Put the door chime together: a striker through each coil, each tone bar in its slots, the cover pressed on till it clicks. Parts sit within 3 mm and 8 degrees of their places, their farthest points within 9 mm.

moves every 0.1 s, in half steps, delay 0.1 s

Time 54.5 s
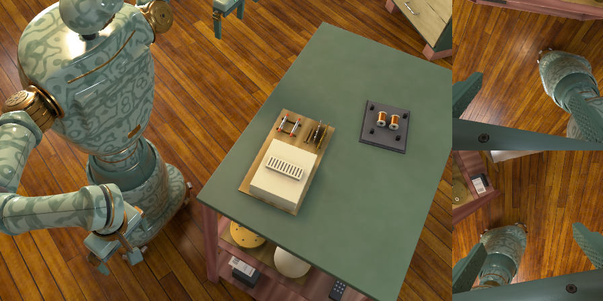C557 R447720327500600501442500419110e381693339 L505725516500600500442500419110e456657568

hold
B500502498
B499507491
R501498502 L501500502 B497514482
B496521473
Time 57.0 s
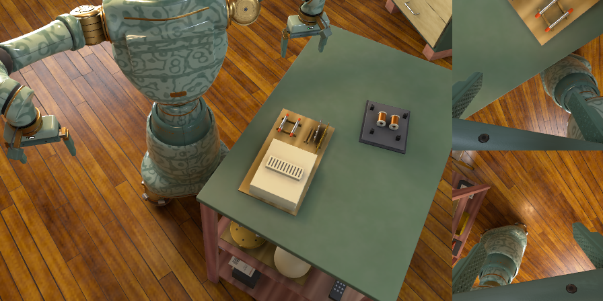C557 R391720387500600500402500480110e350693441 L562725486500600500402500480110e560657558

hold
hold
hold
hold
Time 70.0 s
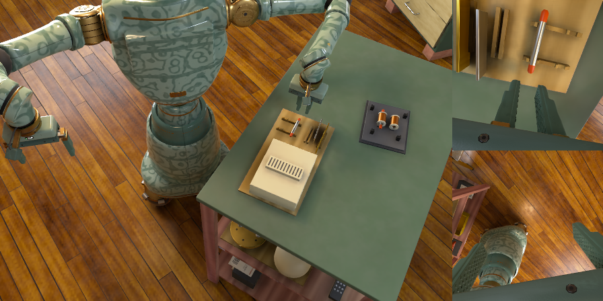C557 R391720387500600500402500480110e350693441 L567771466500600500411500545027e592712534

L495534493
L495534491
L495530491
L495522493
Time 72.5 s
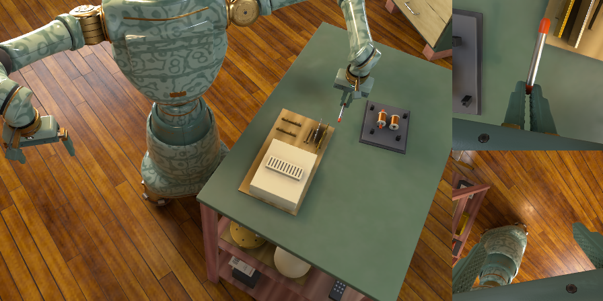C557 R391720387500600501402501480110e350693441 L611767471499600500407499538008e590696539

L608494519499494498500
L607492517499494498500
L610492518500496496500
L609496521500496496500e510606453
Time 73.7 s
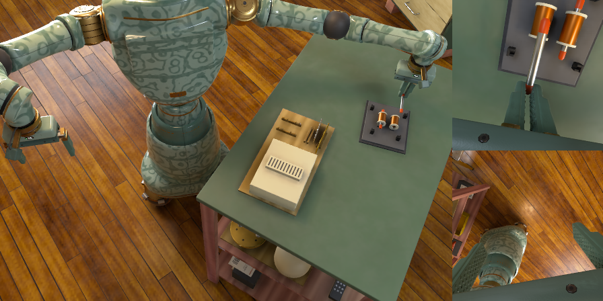C557 R391720387500600501402500480110e350693441 L651765478500600500405500531008e592722518

L504512516498500501509
L508528531
L511540539
L511548534500500500509
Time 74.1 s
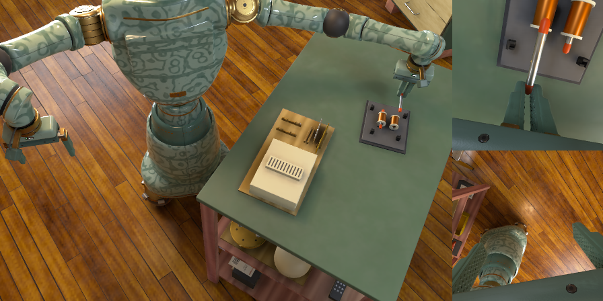C557 R391720387500600501402500480110e350693441 L653771484500600500405500531009e592723522

L505548518
L500538500
L495522487
L493508481
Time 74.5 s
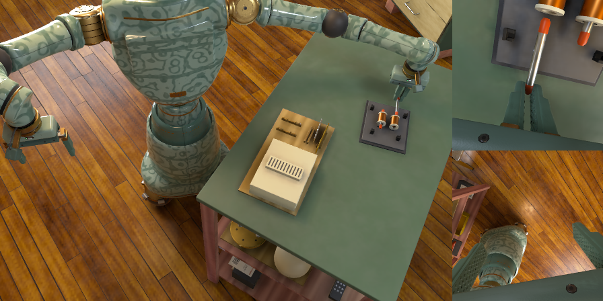C557 R391720387500600501402500480110e350693441 L653779484500600500405500531009e591725523

L491500478
L491498476
L490498469
L488500464
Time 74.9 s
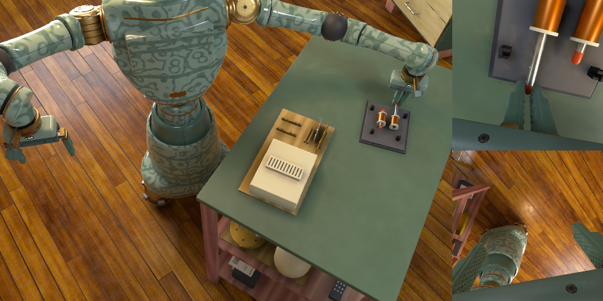C557 R391720387500600500402500480110e350693441 L651779478500600500405500531009e591727519

L487500460
L488500462
L487500466
L489500470
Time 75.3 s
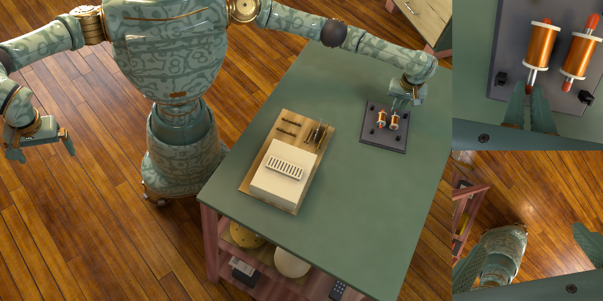C557 R391720387500600501402500480110e350693441 L648779470500600500405500531009e590728514

L493500481
hold
hold
hold
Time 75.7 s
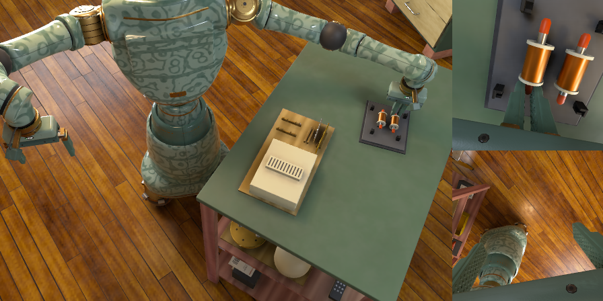C557 R391720387500600501402500480110e350693441 L648779468500600500405500531009e590728512

L501500502
L501500504
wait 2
L502500506
L503500507
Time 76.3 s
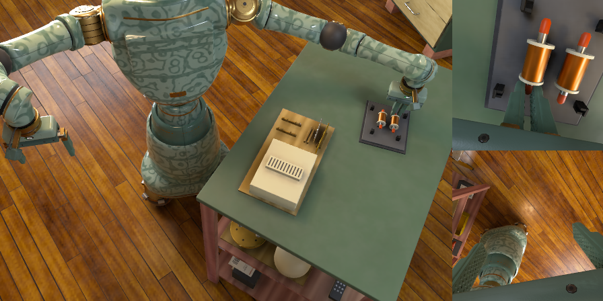C557 R391720387500600501402500480110e350693441 L648779469500600500405500531009e590728512

hold
hold
L498498501500500500500
hold
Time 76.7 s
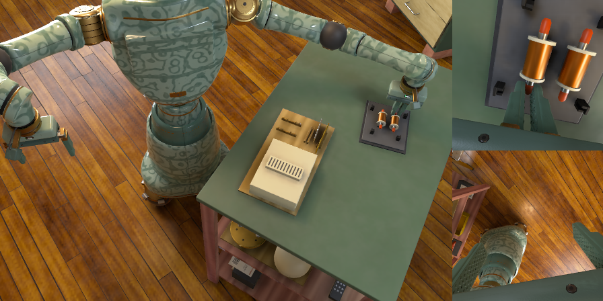C557 R391720387500600501402500480110e350693441 L648779469500600500405500531009e590728512

hold
L499500498
hold
L499498498
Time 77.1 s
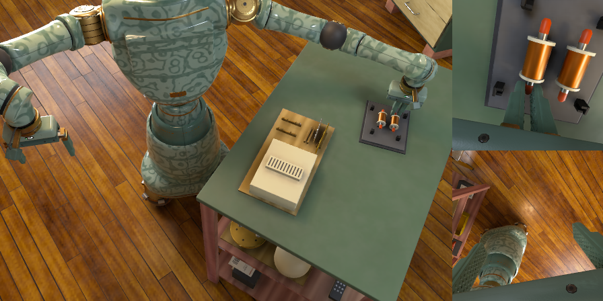C557 R391720387500600501402500480110e350693441 L648779469500600500405500531009e590728512

hold
hold
hold
L500500500500500500512
hold
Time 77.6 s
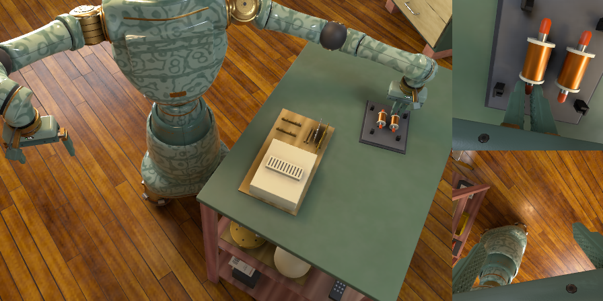C557 R391720387500600501402500480110e350693441 L648779469500600500405500531015e590728512

hold
hold
L498488501
L499472503
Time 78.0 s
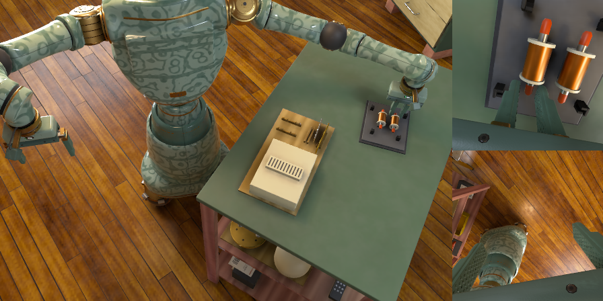C557 R391720387500600501402500480110e350693441 L648778469500600500405500531021e590728512

L496454500
L486444497
L469452491500502500500
L446472482500504500500
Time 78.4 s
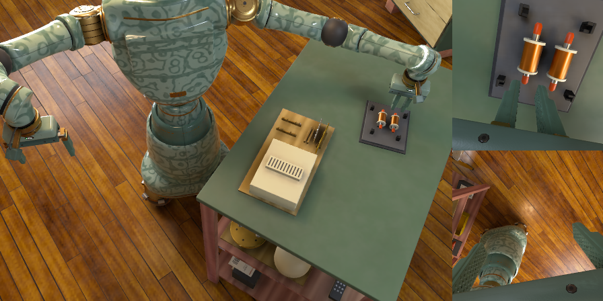C557 R391720387500600501402500480110e350693441 L643768467500600500405501532021e591726515

L424490475501504502500
L409498470501504502500
L402500467501506502500
L399502466501506502500
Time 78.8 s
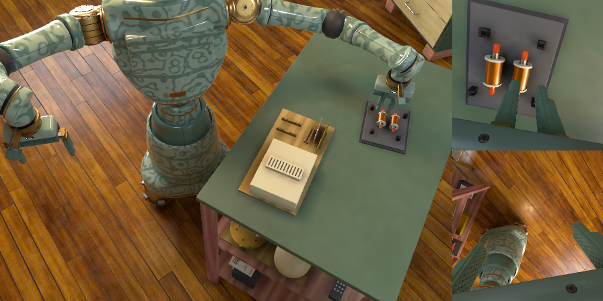C557 R391720387500600501402500480110e350693441 L624767460501600500406501535021e592724524

L400504468500506504500
L400504468500506504500
L402502469
L404500466501504502500
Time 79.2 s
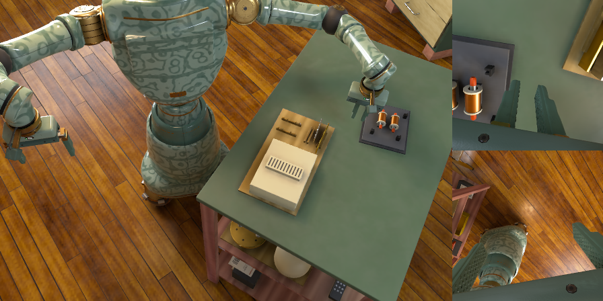C557 R391720387500600501402500480110e350693441 L603767454501600500408500538021e592724525

L406502467499506503500
L411502470
L427500477501504502500
L449500483
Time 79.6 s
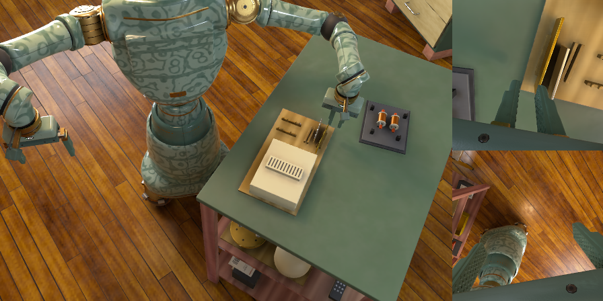C557 R391720387500600501402500480110e350693441 L586767447500600500409500542021e591727519

L470500490
L488500496
hold
hold
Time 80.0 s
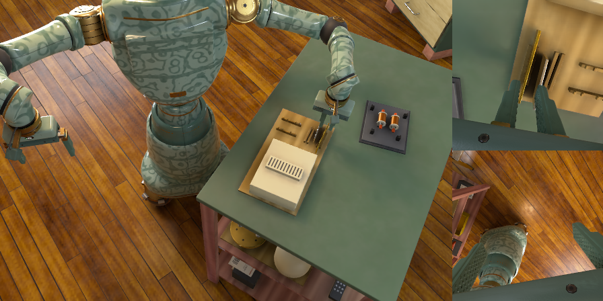C557 R391720387500600501402500480110e350693441 L583767446500600500409500542021e591728517

L499514496498502501492
L499530492498504501500
L502536493500504500500
L500534496499504498500
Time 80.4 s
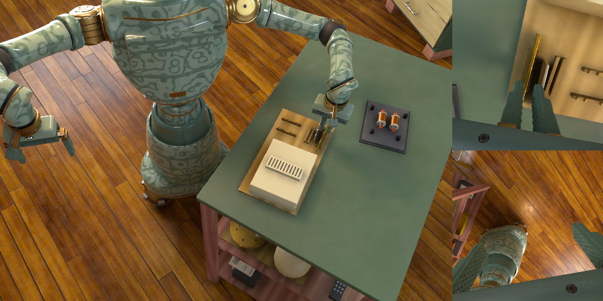C557 R391720387500600501402500480110e350693441 L583773445499600500410499544013e590731517

L499528498
L500522500
L500512500e496514500
hold
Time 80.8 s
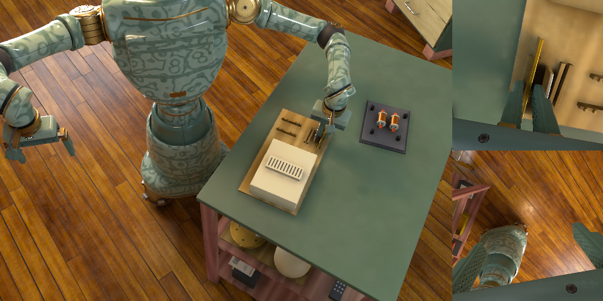C557 R391720387500600501402500480110e350693441 L583778445500600500411500545013e589734517

L501500502
hold
L500500500500500500487
hold
hold
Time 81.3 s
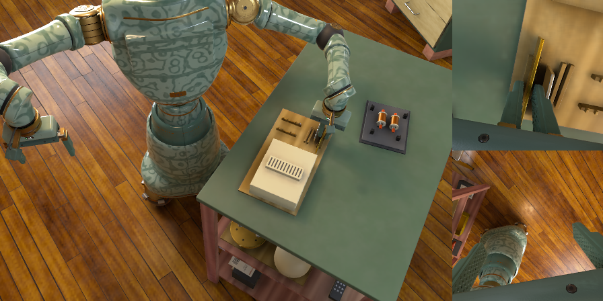C557 R391720387500600501402500480110e350693441 L583778445500600500411500545003e589734517

hold
L499496503
L499478503
L501458502
L503442501500498500500
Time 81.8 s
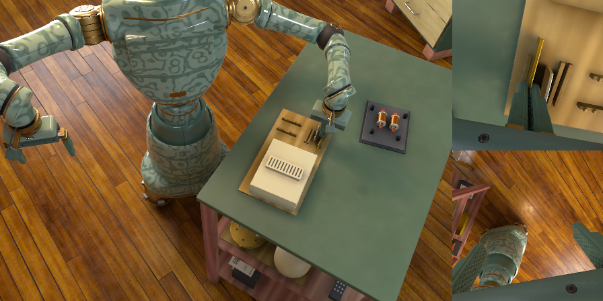C557 R391720387500600501402500480110e350693441 L583775445500600500411500545003e589732517

L507436506500492500500
L525450514501478502500
L548472524501460502500
L569488534500444500500
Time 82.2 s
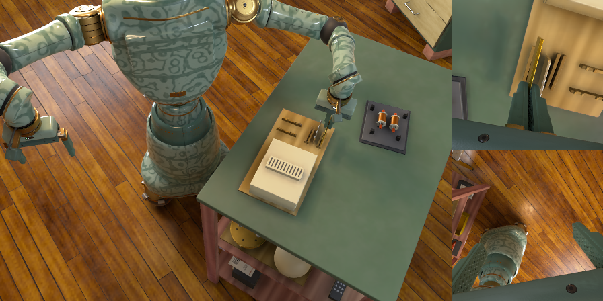C557 R391720387500600501402500480110e350693441 L589763447500600500404500529003e591725519

L582496541500432500500
L590498545500424500500
L591500547499424498500
L591502547499424498500
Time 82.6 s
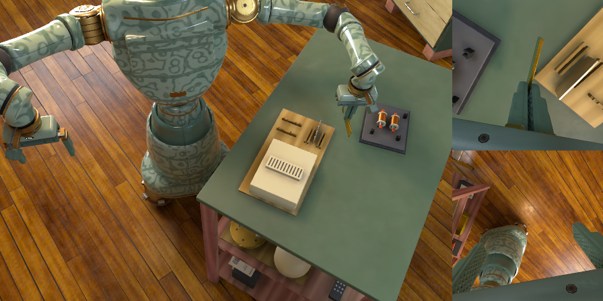C557 R391720387500600501402500480110e350693441 L606763456500600500402500482003e592718528

L592502544500424500500
L592502544500424500500
L590504545499426498500
L588506545499428498500
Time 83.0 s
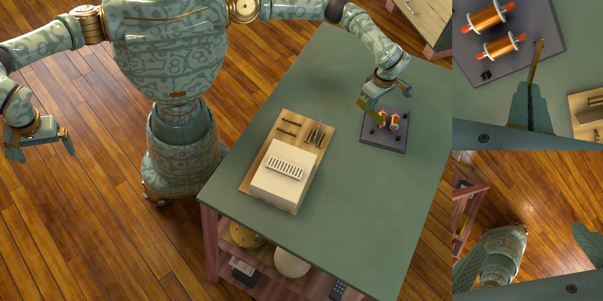C557 R391720387500600501402500480110e350693441 L626764465500600500428500431003e592715530

L580506542500432500500
L561504530500448500500
L539502519499466498500
L519500510501484497500
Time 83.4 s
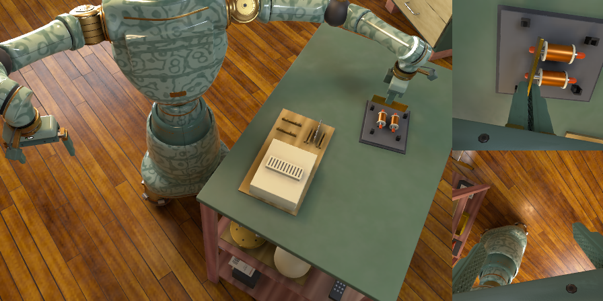C557 R391720387500600501402500480110e350693441 L641766473500600500465500406003e592717527

hold
hold
hold
L502510499497500499500
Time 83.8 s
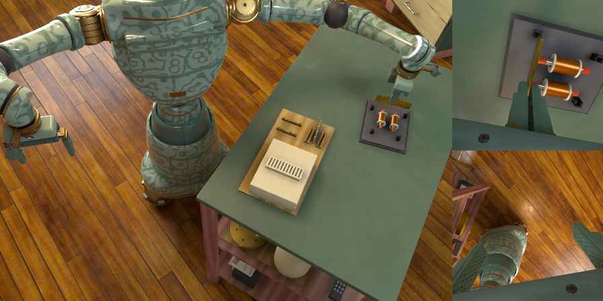C557 R391720387500600501402500480110e350693441 L642766474501600500469501405003e592718527

L506518500496500495500
L504520500497502493500
L500516500497502493500
L499514503
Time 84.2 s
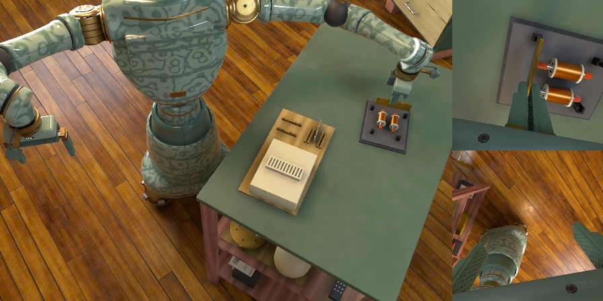C557 R391720387500600501402500480110e350693441 L643770474504600499468500405003e592716530

L499512503
L496508501
L494502502501500502500
L497500503502500506500
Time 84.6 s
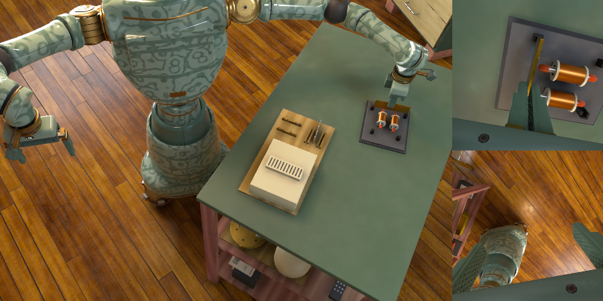C557 R391720387500600501402500480110e350693441 L643773474505600498468500405003e592716530

L500502500503500507500
L499502498503500507500
L499500496
L499500496
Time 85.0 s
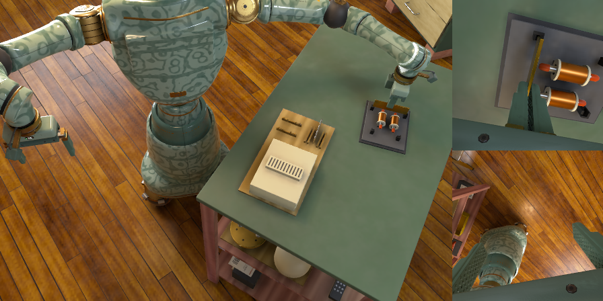C557 R391720387500600501402500480110e350693441 L643773474500600500468500405003e592719527

L499500496
L499502496
L499504496
L499508498
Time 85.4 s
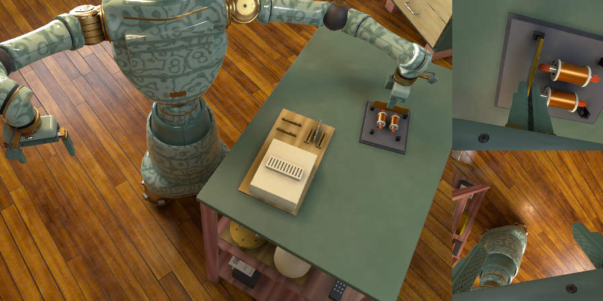C557 R391720387500600501402500480110e350693441 L643774473500600500468500405003e592720526

L501510502
L501510502
L501508502
hold
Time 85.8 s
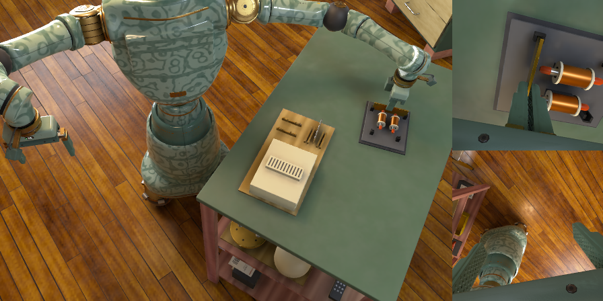C557 R391720387500600501402500480110e350693441 L643776473500600500468500405003e592721526

L499500503
hold
hold
hold
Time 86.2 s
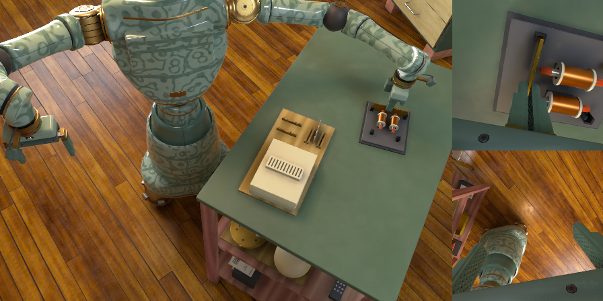C557 R391720387500600501402500480110e350693441 L643776473500600500468500405003e592720526

hold
L500500500
hold
hold
L500502500500500500518
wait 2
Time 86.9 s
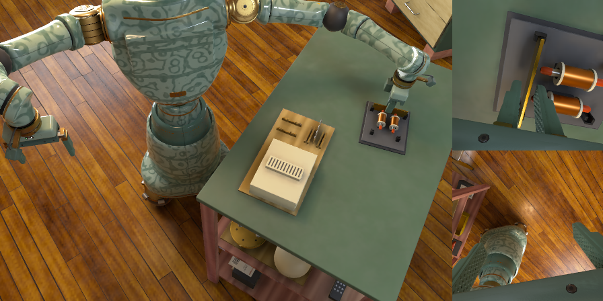C557 R391720387500600501402500480110e350693441 L643777473500600500468500405021e592721526

hold
L501486502
L499466503
L491456499500506500500
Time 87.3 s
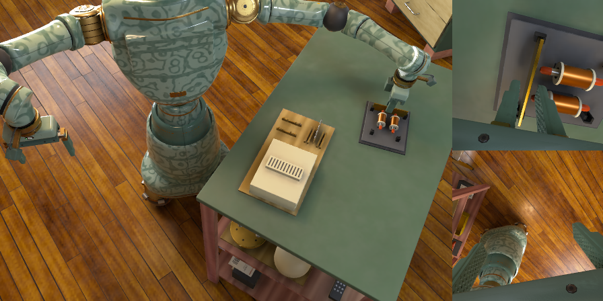C557 R391720387500600501402500480110e350693441 L643773473500600500468500405021e592720526

L474460493500518500500
L451472484500536500500
L425488477500556500500
L406500472500570500500
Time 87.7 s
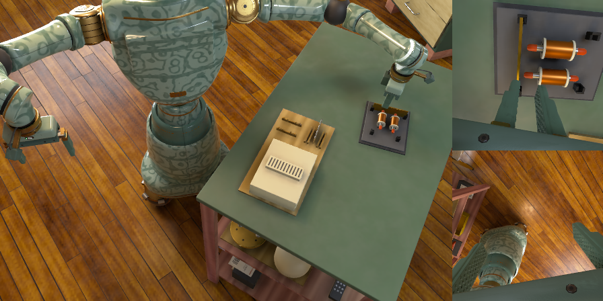C557 R391720387500600501402500480110e350693441 L633767470501600500445500417021e592715531

L396504469501576502500
L393504468501578502500
L395504467501578502500
L395504467501580502500
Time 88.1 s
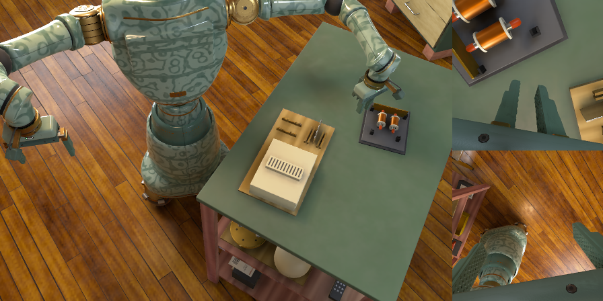C557 R391720387500600501402500480110e350693441 L608768462500600500406500467021e592712534

L395504467500580500500
L398504468500576500500
L401504471501574502500
L418504476501562502500
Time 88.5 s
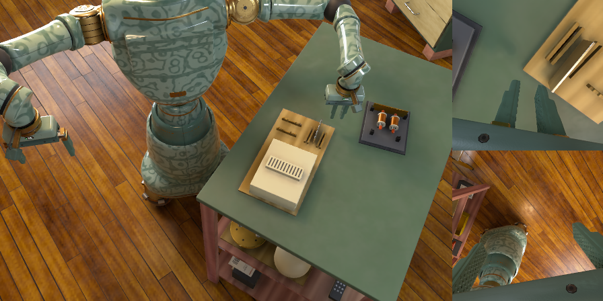C557 R391720387500600501402500480110e350693441 L586769456500600500403500523021e592718529

L442502482499544503500
L468500489498526501500
L486500497500510500500
hold
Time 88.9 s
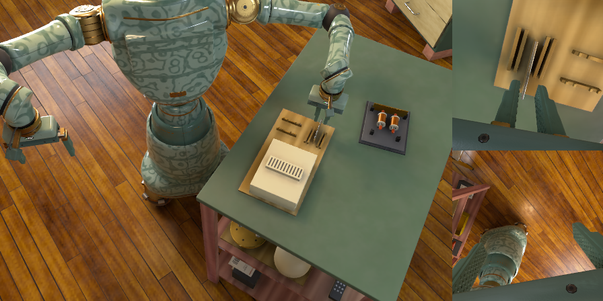C557 R391720387500600501402500480110e350693441 L580769454500600500408500539021e592722525

hold
hold
L500510494500498500504
L499522485
L498532484
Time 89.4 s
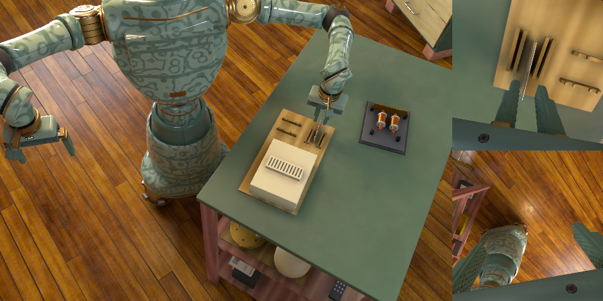C557 R391720387500600500402500480110e350693441 L580772452500600500407500538025e592724524

L499534487
L500530496
L500522500
L498512501
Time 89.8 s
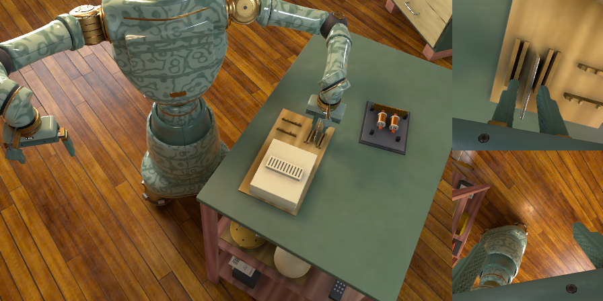C557 R391720387500600501402500480110e350693441 L580778450500600500407500538025e591728522

hold
hold
hold
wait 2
L502496499
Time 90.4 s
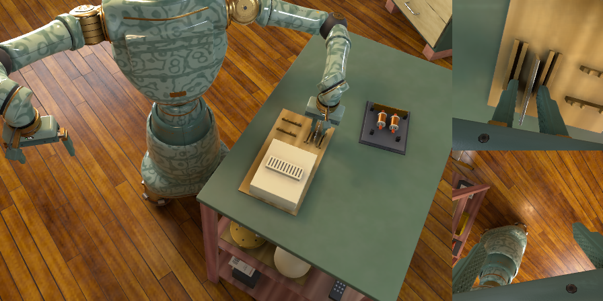C557 R391720387500600501402500480110e350693441 L580779450500600500407500538025e591728522

hold
hold
hold
L497502503501502502500
L495502504
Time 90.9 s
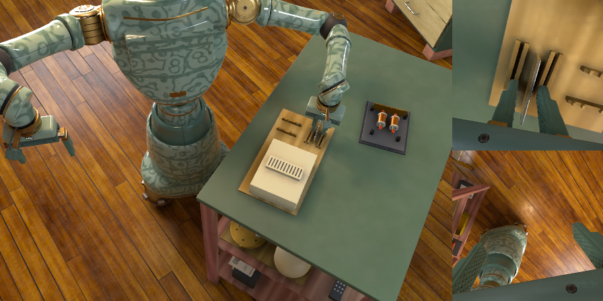C557 R391720387500600501402500480110e350693441 L580779450499600500408499539025e591728522

L497500503500502500500
hold
hold
L500500500500500500475
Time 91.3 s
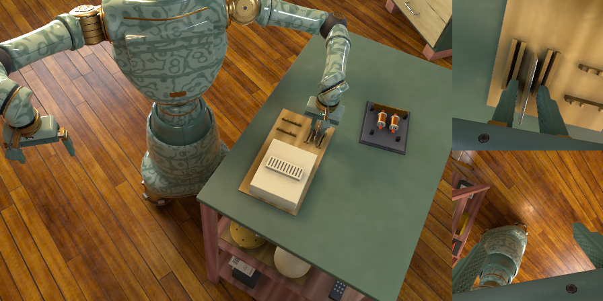C557 R391720387500600501402500480110e350693441 L579779451499600500408499539025e591728523

hold
hold
hold
L500496500
